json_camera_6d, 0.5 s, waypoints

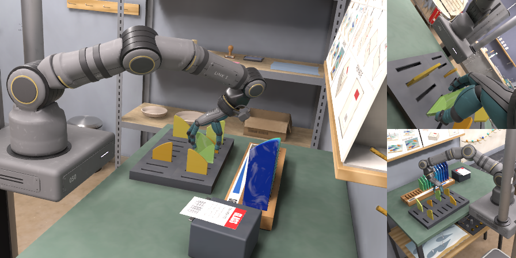R 33 45 1141, -6 91 41, -99 -10 9, 51, tips 13 7 105, 17 69 106, 3 72 106. Base. Camera 498, 8 -94 -34
{"arm": {"position": [0.033, 0.045, 1.141], "rotation": [-0.128, 0.403, -0.906, -0.990, -0.105, 0.093], "gripper": 0.051, "thumb": [0.013, 0.007, 0.105], "index": [0.017, 0.069, 0.106], "middle": [0.003, 0.072, 0.106]}, "base": [0.000, 0.000, 0.000]}

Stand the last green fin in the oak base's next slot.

{"arm": {"position": [0.033, 0.044, 1.141], "rotation": [-0.128, 0.403, -0.906, -0.990, -0.105, 0.093], "gripper": 0.027, "thumb": [0.013, 0.025, 0.103], "index": [0.017, 0.057, 0.104], "middle": [0.004, 0.060, 0.104]}, "base": [0.000, 0.000, 0.000]}
